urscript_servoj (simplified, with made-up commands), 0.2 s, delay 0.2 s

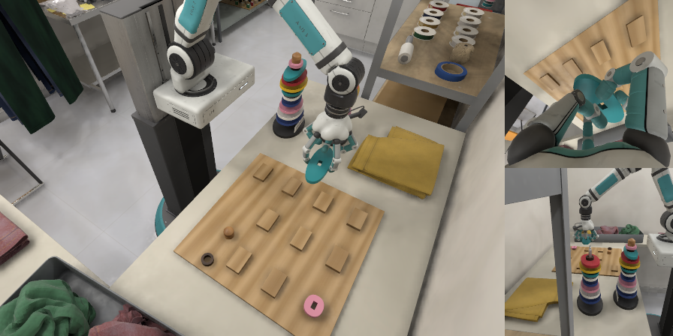R joints -1 19 110 -4 51 87, 555 -8 202, 0 -6 -100, 11 -99 6, 76, tips 0 28 100, 26 -8 108, 34 44 146, -34 42 147, -26 -8 108. Torso joints 690. Base. Camera 719 -626 842, -37 54 -76, 83 56 0
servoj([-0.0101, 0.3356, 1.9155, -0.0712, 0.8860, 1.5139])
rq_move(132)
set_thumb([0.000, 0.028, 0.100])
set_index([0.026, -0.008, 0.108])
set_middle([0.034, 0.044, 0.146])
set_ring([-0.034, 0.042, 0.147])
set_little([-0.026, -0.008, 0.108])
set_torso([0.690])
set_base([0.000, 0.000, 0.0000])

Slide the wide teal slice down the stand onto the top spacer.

servoj([-0.1764, 0.2177, 1.9266, -0.0610, 1.0012, 1.6007])
rq_move(156)
set_index([0.025, -0.008, 0.109])
set_middle([0.019, 0.041, 0.145])
set_ring([-0.020, 0.040, 0.146])
set_little([-0.025, -0.008, 0.109])
